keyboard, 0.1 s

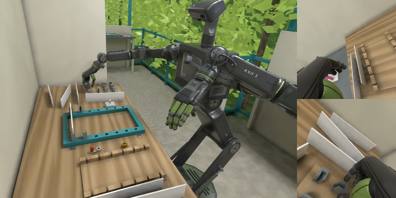R -390 531 1263, 0 100 1, -92 0 -38, 17, tips 15 25 124, 15 69 125, 6 44 74, -10 40 66, -21 39 60. L 135 327 550, 1 100 0, 80 -1 61, 96, tips 15 12 123, 21 -106 124, 4 -106 125, -13 -107 122, -28 -104 102. Base. Camera 1434, 3 43 90, 100 -7 0

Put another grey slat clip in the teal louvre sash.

R> f2
